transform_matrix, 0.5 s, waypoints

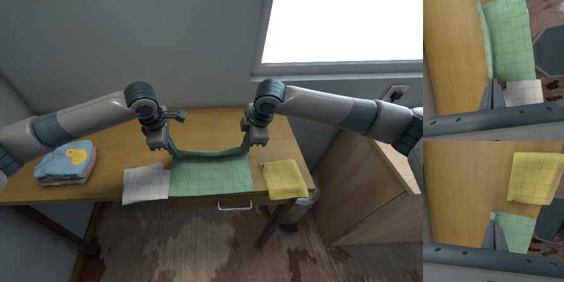R 597 -147 914, 18 10 -98, -98 1 -18, 2. L 591 108 921, 17 -15 -98, -99 0 -17, 2. Base. Head -3 49. Camera 134 -4 1488, 66 -3 -75, -5 -100 0
right matrix: 0.012 -0.984 0.177 0.597 -0.995 0.006 0.097 -0.147 -0.096 -0.178 -0.979 0.914; gripper: 0.002
left matrix: -0.021 -0.986 0.165 0.591 -0.989 -0.004 -0.146 0.108 0.145 -0.167 -0.975 0.921; gripper: 0.002
base: 0.000 0.000 0.000
head: -0.050 0.851

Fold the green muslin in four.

right matrix: 0.012 -0.984 0.178 0.606 -0.995 0.006 0.097 -0.153 -0.096 -0.178 -0.979 0.914; gripper: 0.005
left matrix: -0.022 -0.985 0.171 0.600 -0.989 -0.003 -0.146 0.103 0.145 -0.172 -0.974 0.920; gripper: 0.000
base: -0.007 0.004 0.000
